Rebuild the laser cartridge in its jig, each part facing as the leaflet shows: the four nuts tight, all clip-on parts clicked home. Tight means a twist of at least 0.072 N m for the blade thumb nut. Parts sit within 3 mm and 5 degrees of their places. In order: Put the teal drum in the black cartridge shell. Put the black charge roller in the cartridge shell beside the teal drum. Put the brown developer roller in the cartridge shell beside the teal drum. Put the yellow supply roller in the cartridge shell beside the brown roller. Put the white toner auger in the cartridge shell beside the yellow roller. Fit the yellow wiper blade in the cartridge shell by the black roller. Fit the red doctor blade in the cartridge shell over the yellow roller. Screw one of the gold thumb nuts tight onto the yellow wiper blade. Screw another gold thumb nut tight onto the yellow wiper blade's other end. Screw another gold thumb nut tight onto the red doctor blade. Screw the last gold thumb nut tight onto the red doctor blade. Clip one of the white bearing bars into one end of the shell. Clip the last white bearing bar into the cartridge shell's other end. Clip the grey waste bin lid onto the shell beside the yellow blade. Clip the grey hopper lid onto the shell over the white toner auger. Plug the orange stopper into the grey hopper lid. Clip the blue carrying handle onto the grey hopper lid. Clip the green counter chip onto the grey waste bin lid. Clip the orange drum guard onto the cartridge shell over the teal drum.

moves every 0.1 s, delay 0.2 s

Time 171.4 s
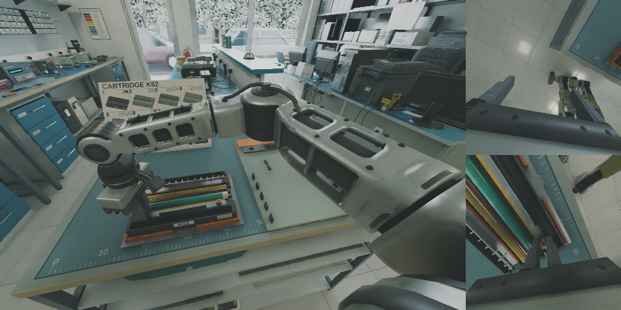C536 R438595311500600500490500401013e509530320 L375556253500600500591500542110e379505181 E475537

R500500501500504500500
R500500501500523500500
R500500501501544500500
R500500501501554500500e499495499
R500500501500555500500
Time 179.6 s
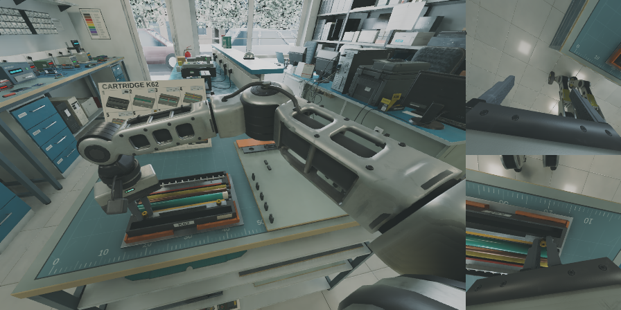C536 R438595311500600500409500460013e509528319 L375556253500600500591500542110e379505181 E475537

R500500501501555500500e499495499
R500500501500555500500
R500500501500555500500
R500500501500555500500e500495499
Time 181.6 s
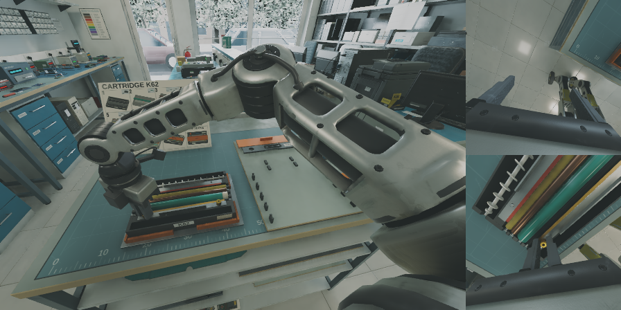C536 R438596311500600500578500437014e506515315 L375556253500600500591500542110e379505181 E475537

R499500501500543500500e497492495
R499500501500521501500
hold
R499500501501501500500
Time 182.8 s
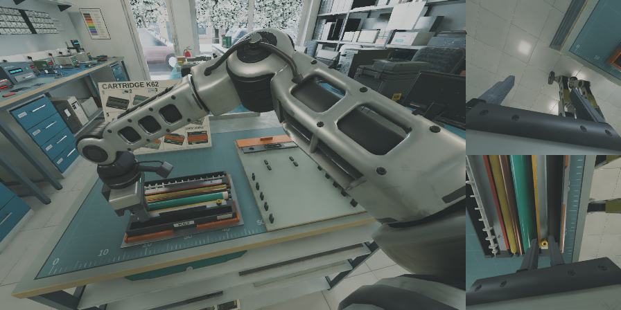C536 R438595311500600500538500408020e504513313 L375556253500600500591500542110e379505181 E475537

R516480503500501500500
R531484506500504500500
R544490509500506500500
R550495510500506500500e545483510
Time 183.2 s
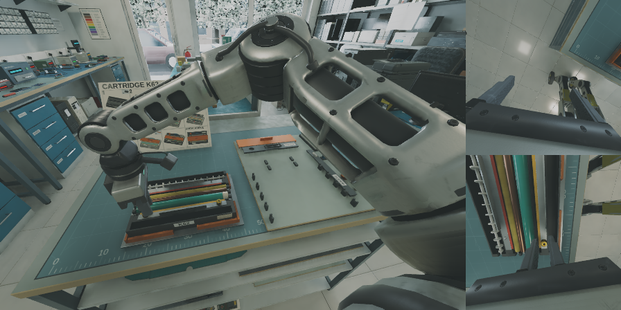C536 R445589313500600501536500407020e512507316 L375556253500600500591500542110e379505181 E475537

R552499510500506500503e546485508
R552500510500506500500e547489506
R553500510499507500500e548492503
R553500510499507499500
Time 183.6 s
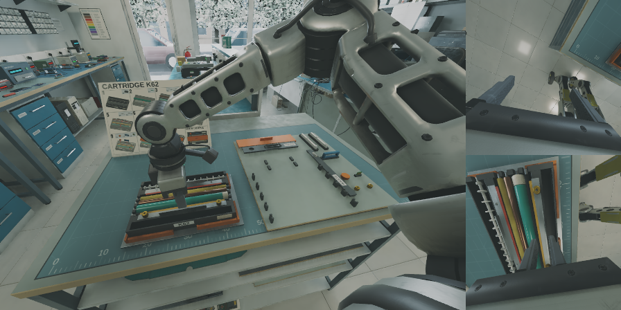C536 R468588317499600501527501404023e533501320 L374556253500600500591500542110e379506181 E475537

R552500510500506499500
R552500510500506499500
R552500510500506500500
R552500510500506500500e557515491
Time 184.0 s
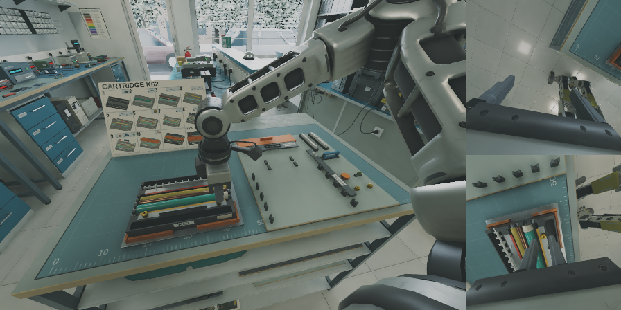C536 R491587321500600500517500401023e555500319 L375556253500600500591500542110e379505181 E475537

R552500510500506499500e562528489
R552500510500506499500e561539485
R552500511500506499503e557543479
R553500511500507499500e550541473
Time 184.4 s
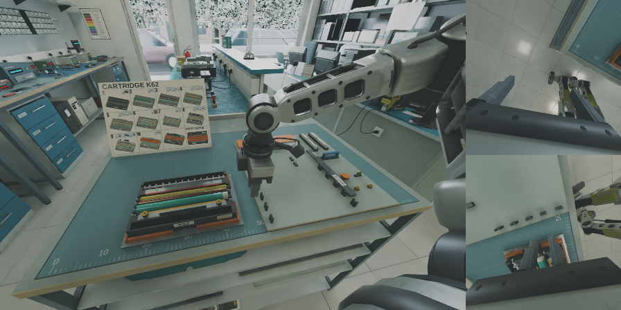C536 R513587325499600500508500400023e582511313 L375556253500600500591500542110e379505181 E475537

R553500511500507499500e544537468
R553500511500506499500e538532465
R553500511500506499500e531527464
R553500511500507499500
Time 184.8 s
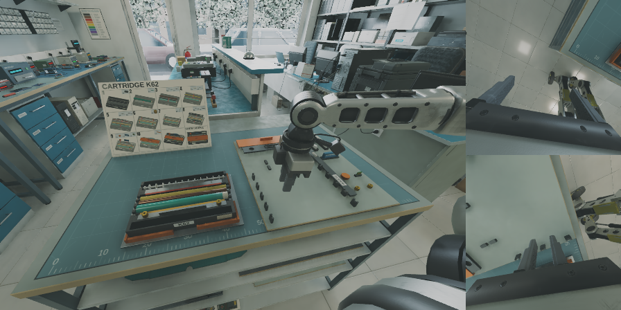C536 R536587330499600500498500400026e602527299 L375556253500600500591500542110e379505181 E475537

R553500511500507499500
R554499511500506499500
R554499511500506499503
R553500511500506499500e508518476
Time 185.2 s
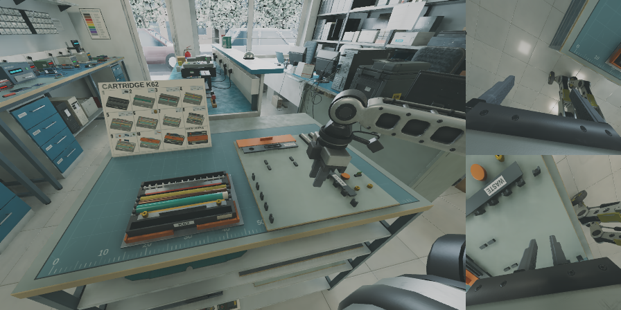C536 R559587334499600501488501401026e611538284 L375556253500600500591500542110e379505181 E475537

R553500511500506499500e505516481
R553500511500506499500e503511486
R553500511500507499500e502506490
R553500511500507499500e501504494
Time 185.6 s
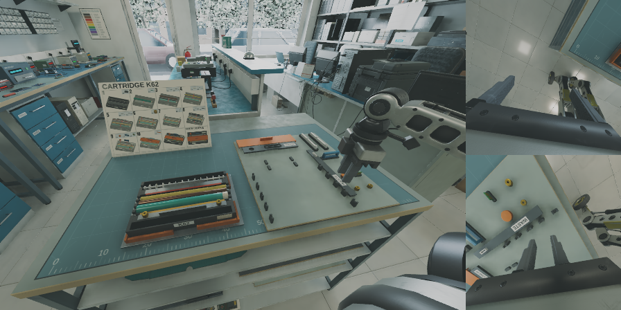C536 R582587339499600501479500402029e614545275 L375556253500600500591500542110e379505181 E475537

R551504511500506499500e501502495
R546509510500506500500e500502499
R535514508500505499500
R520517505
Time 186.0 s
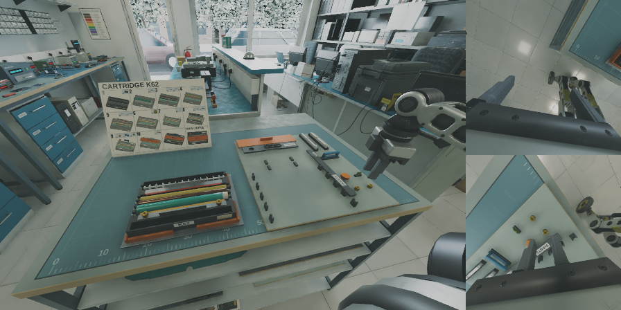C536 R603590343499600500470500405029e614547272 L375556253500600500591500542110e379505181 E475537

R509514502
R503506501
hold
hold
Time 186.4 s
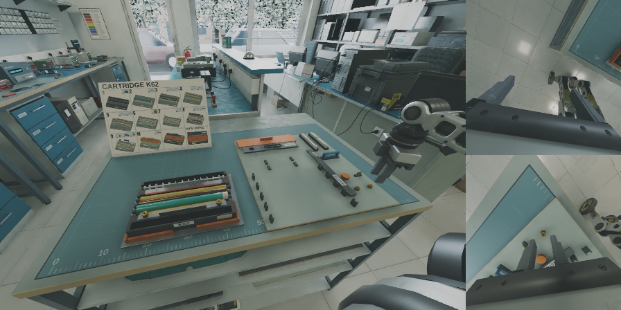C536 R609595344500600500468500405029e615546272 L375556253500600500591500542110e379505181 E475537

hold
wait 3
R500507500
R500514500
R500517500
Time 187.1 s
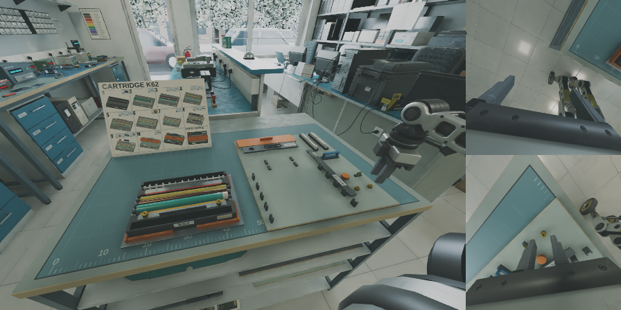C536 R609596344500600500468500405029e615546272 L375556253500600500591500542110e379505181 E475537

R499516500
R499514500
R500512500
hold
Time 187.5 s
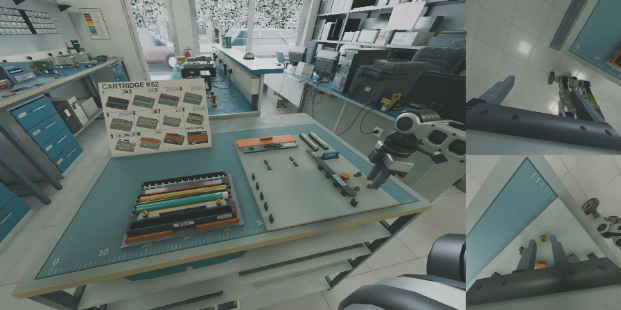C536 R609603344500600500468500405029e615546272 L375556253500600500591500542110e379505181 E475537

R500502500
hold
R500500500500500501471
hold
hold
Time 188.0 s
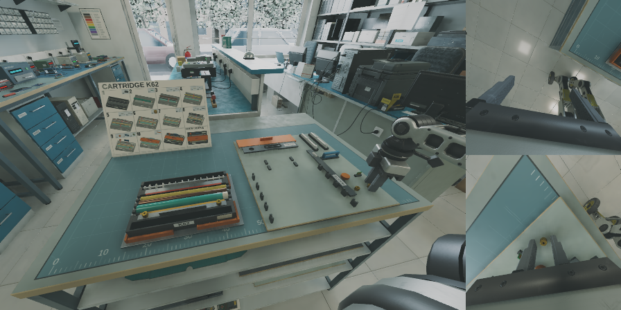C536 R609605344500600500468500405029e615546272 L375556253500600500591500542110e379505181 E475537

hold
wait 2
R500488500
R498475500500499500500
R490469499500498500500e499502503
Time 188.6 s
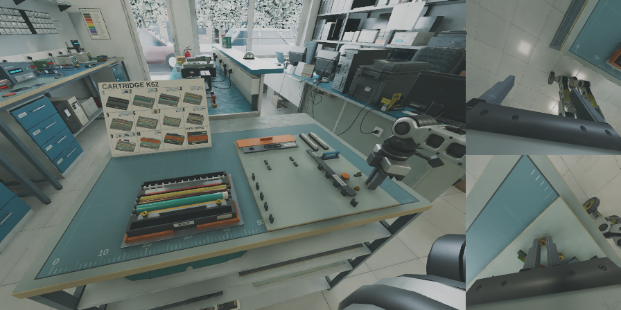C536 R609604344499600500468500405013e615546272 L375556253500600500591500542110e379505181 E475537

R483469499500494499500
R480477500500482499500
R479487500499470500500
R477494500499464500500
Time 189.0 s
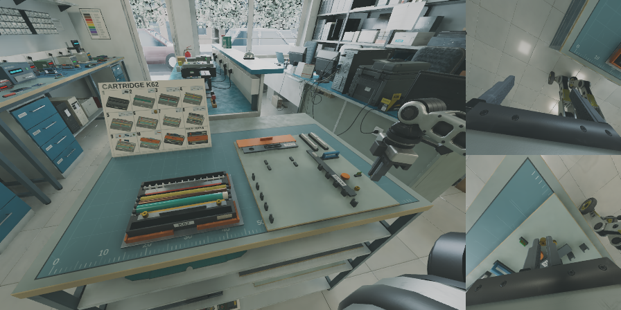C536 R604591344500600501476501403013e614546273 L374556253500600500591500542110e379505181 E475537

R474496499500462500500
R470498499500462501500e498499507
R468499499500463501500
R468500500500463500500
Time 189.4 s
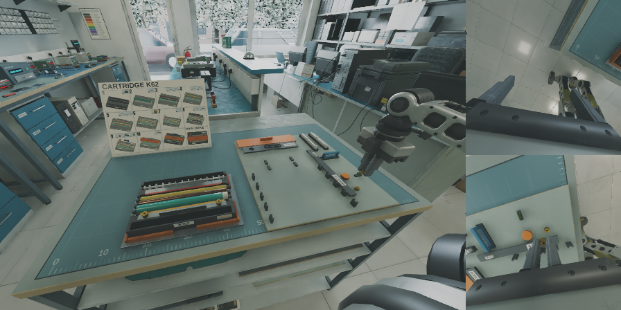C536 R593589344500600500529500404013e614544276 L375556253500600500591500542110e379505181 E475537

R468500499500463500500
R467500499500463500500
R467500499500463500500
R467500499500462500500
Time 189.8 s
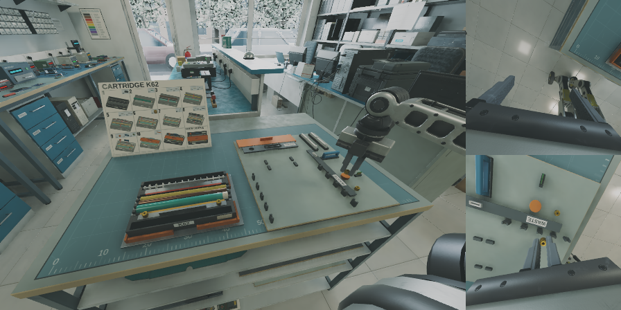C536 R579588343500600500576500435013e613540281 L375556253500600500591500542110e379505181 E475537

R467500499500462501500
R467500499500463501500
R468500499500463500500
R468500499500463500500
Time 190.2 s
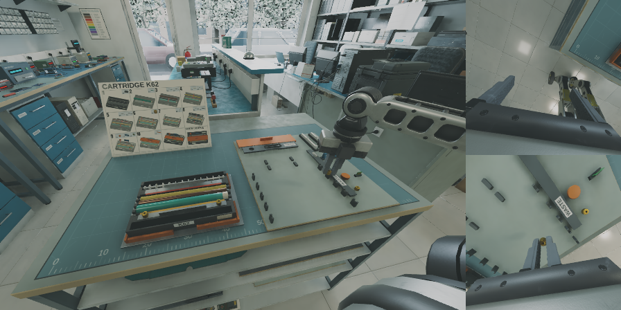C536 R564588343500600500599500487013e610535288 L375556253500600500591500542110e379505181 E475537

R467500499500463500500
R467500499500463500500e486485519
R467500499500462500500
R468499500500462500500
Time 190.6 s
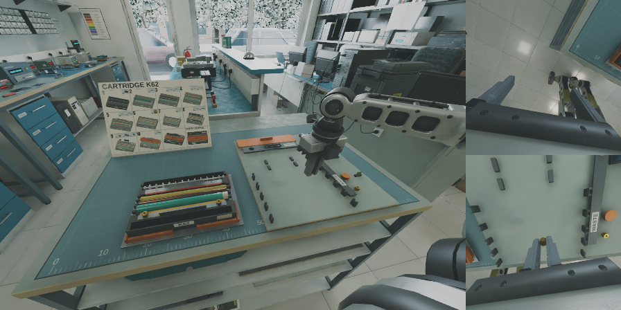C536 R550589342500600500591500542013e604530297 L375556253500600500591500542110e379505181 E475537

R468500499500463500500
R467500499500463501500
R467500499500463500500e479488519
R467500500500463500500e476486519
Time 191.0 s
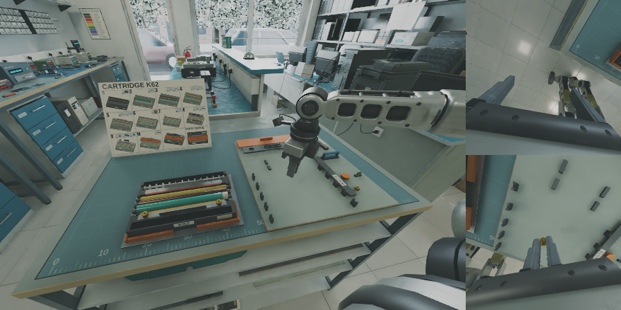C536 R536589342500600500554500584013e596525306 L375556253500600500591500542110e379505181 E475537

R468500499500463500500
R468500499500463500500
R467500499500462501500
R467500500500462501500
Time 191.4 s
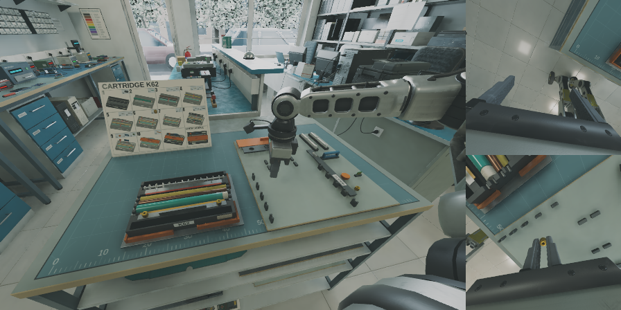C536 R522589342501600500500500600013e585520314 L375556253500600500591500542110e379505181 E475537

R468500499500463500500e472494514
R468500499500463500500e471494513
R467500499501462500500e471497512
R467500499501462500500e471500511
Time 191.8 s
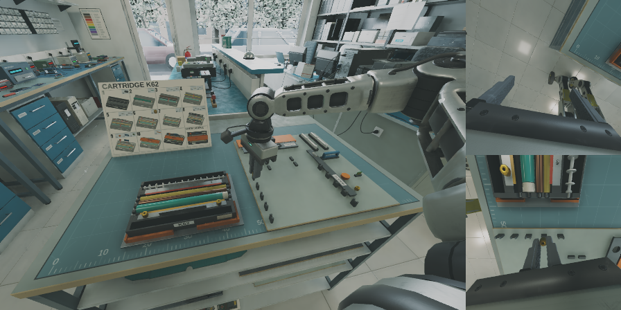C536 R507589341500600500446500584013e573518320 L375556253500600500591500542110e379505181 E475537

R468500499500463500500e471500509
R468500499500463501500e471501508
R468500499500463501500e471502507
R469500499500464500500e472504506
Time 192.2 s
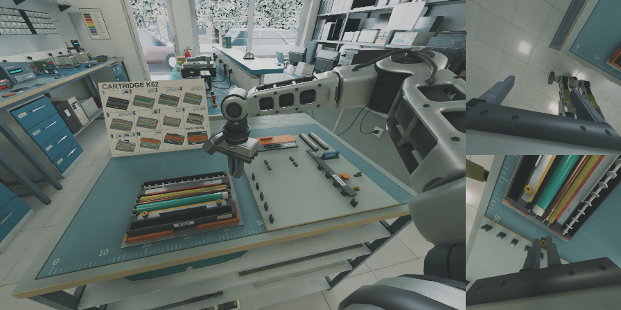C536 R493589341500600500409500542013e560518325 L375556253500600500591500542110e379505181 E475537

R472500499500468500500e474503504
R478500500500475500500
R485500500500482500500
R492500500500491501500
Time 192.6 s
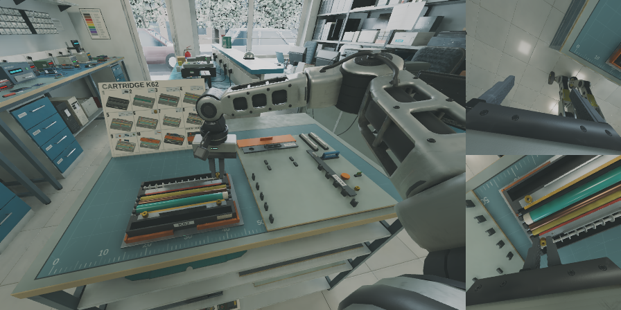C536 R480589341500600500400500492013e548519327 L375556253500600500591500542110e379505181 E475537

R498500500501497501500
R500500500
hold
hold
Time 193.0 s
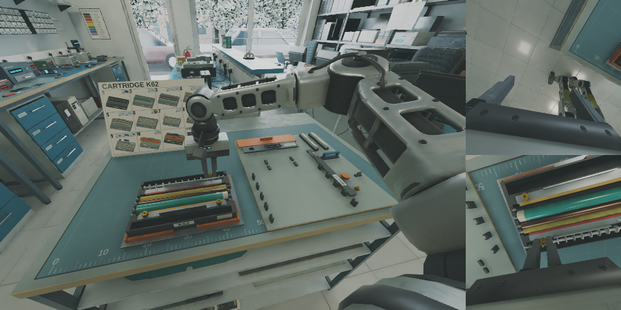C536 R477589340500600501402500480013e547520327 L375556253500600500591500542110e379505181 E475537

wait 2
R500504500499501500500
R500508500499501499500
R500510500
R500509500
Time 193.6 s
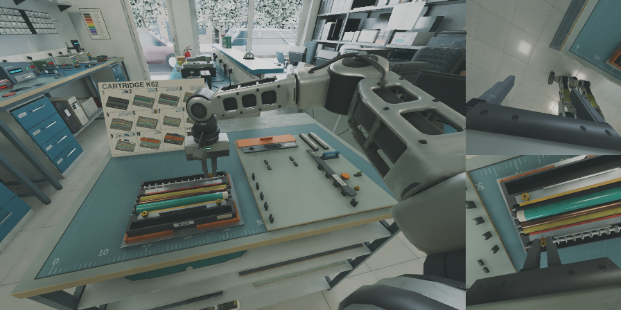C536 R477590341500600500402500481013e546521327 L375556253500600500591500542110e379505181 E475537

R500508500
R500508500
hold
hold
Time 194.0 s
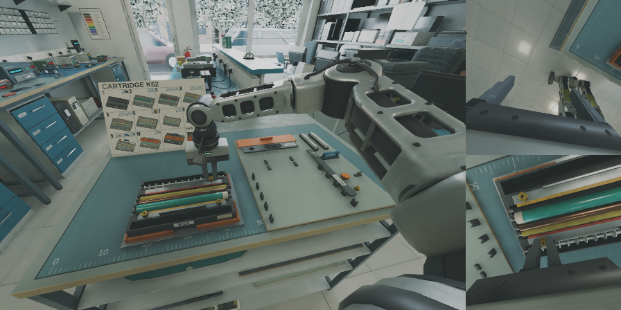C536 R477594341500600500402500481013e546523327 L375556253500600500591500542110e379505181 E475537

R500501500
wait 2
R500501500500522500500e500495499
R500501500500545500500
R500501500500553500500
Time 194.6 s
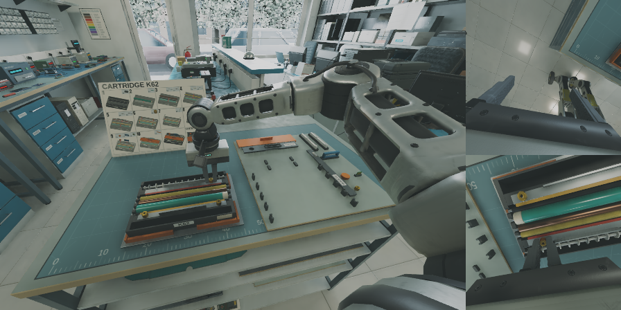C536 R477594341500600500401500485013e546522327 L375556253500600500591500542110e379505181 E475537

R500501500500553500500e500495499
R500501500500553500500
R499501500500553500500
R499501500500554500500e498495499
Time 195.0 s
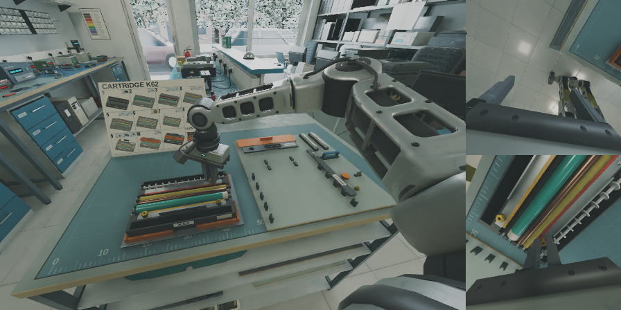C536 R477594341500600500419500559013e545520327 L374556253500600500591500542110e379505181 E475537

R499501500500554500500
R499501500500553500500e497494499
R499501500500553500500
R499501501500553500500
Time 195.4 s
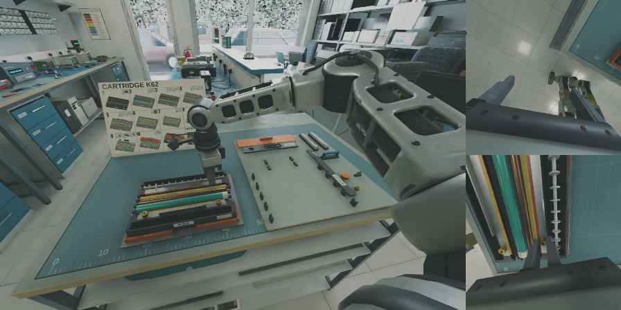C536 R477594341500600500487500599013e545518327 L374556253500600500591500542110e379505181 E475537

R499501501500553500500e496493498
R499501501500553500500
R499501501500554500500
R499501501500554500500e496492498
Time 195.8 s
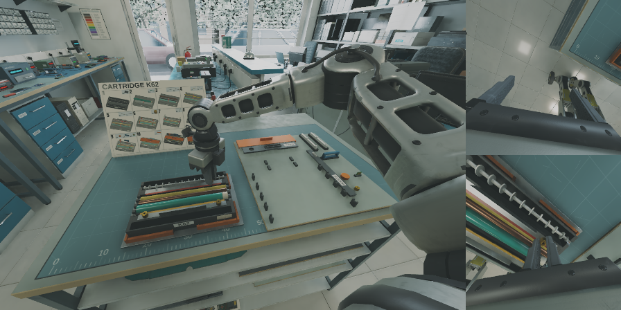C535 R477594341500600500562500579013e543515326 L375556253500600500591500542110e379505181 E475537

R499501501500553500500
R500501501500553500500
R500501501500553500500e495493498
R500501501500553499500e498498499
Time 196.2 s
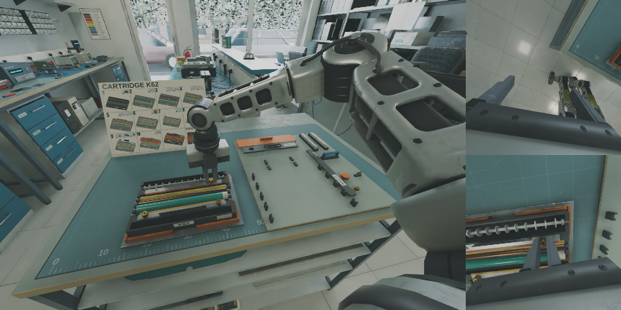C535 R477595340500600500599500510013e542513325 L374556253500600500591500542110e379505181 E475537

R500501501500554499500
R500501501500554500500
R500501501501553500500
R500501501500553499500
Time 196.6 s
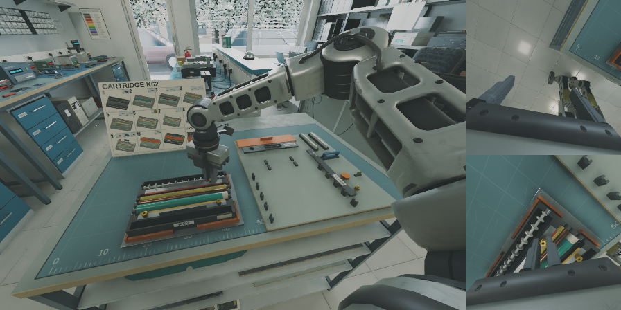C536 R477594340500600499576500435013e541511325 L375556253500600500591500542110e379505181 E475537

R500501501500550500500e494491497
R501501501501531500500
R501501501500511500500
hold
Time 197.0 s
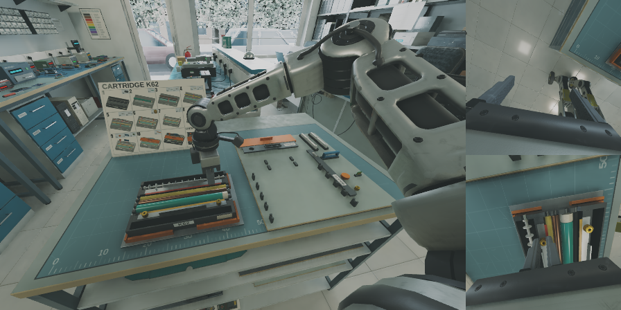C536 R477595341500600500513500401013e540508324 L374556253500600500591500542110e379505181 E475537

hold
R501501500500500499510
R501501500500500499507
R500500500500499500500
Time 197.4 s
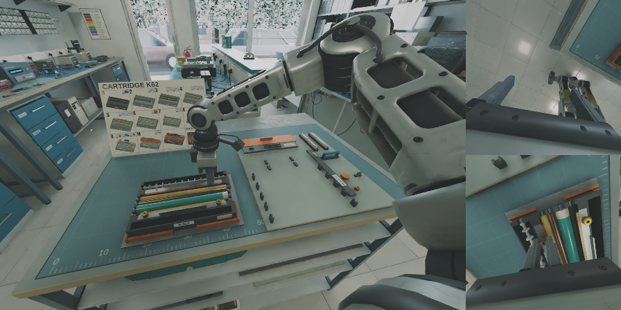C536 R477595341500600500508500400014e540508324 L375556253500600500591500542110e379505181 E475537

hold
R499500500500496500500
R500500500500477500500
R500500500500456500500
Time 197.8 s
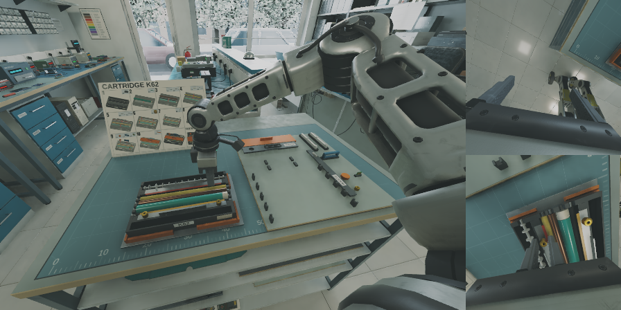C536 R477595340500600500510499400020e540509324 L375556253500600500591500542110e379505181 E475537

R500500500500447500500e505508503
R500500501500446501500
R500500500500445500500e504507502
R500500500500445500500
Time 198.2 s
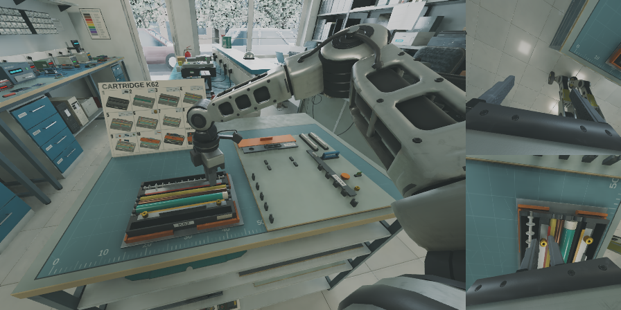C536 R477595341500600500567500426020e542512325 L374556253500600500591500542110e379505181 E475537

R499500500500445500500e503507502
R501501500500445500500
R500500500500445500500e503504501
R500500500500445500500
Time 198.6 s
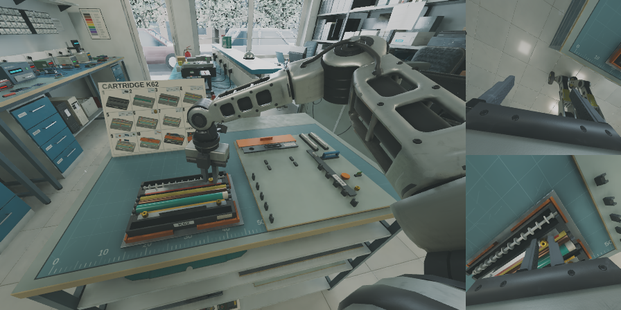C536 R477595341500600500600500499020e543516326 L374556253500600500591500542110e379505181 E475537

R500500500500445500500
R500500500500446500500e503505501
R500500500500446500500
R500500500500445500500
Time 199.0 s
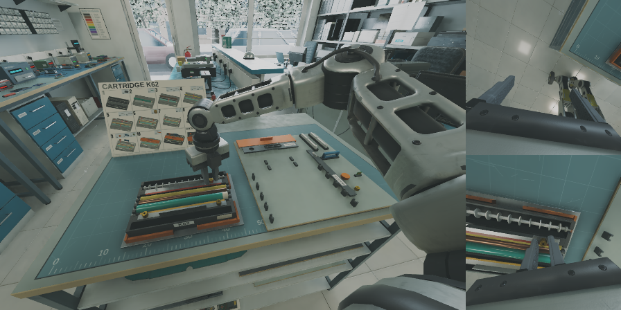C536 R477595341500600500568500573020e545518326 L375556253500600500591500542110e379505181 E475537

R500500500500445499500e501505501
R500500500500445500500
R500500500500445500500e501505501
R500501500500445500500
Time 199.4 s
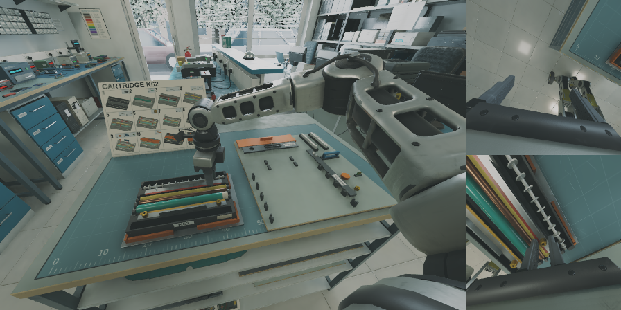C536 R477595341500600500493500600020e545521327 L374556253500600500591500542110e379505181 E475537

R500500500500445500500e501502500
R500500500500445500500
R500499500500445500500
R500500500500446500500e500504501
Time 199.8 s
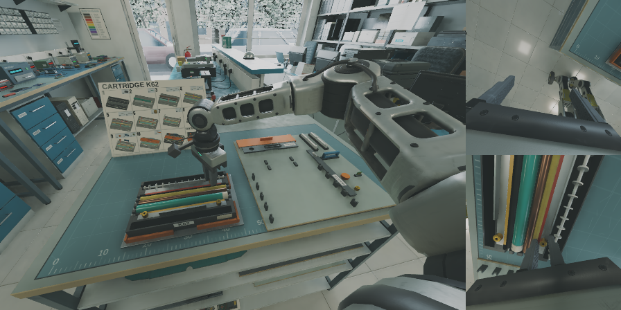C536 R477594341500600500422500562020e546522327 L375556253500600500591500542110e379505181 E475537

R500500500500446500500
R500501500500445500500e500501500
R500501500500445500500
R499499500500445500500
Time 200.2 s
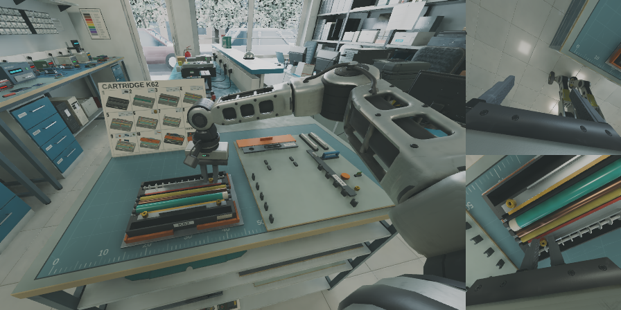C536 R477595340500600500401500485020e546524328 L374556253500600500591500542110e379506181 E475537

R500500500500445500500e500504501
R500500500500449500500
R500500500500468500500
hold
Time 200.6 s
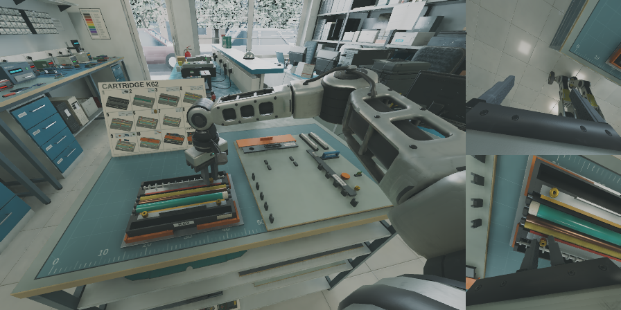C536 R477595341500600500444500417020e546526328 L374556253500600500591500542110e379505181 E475537

R500500500500498500500
hold
hold
R500500500500501500489
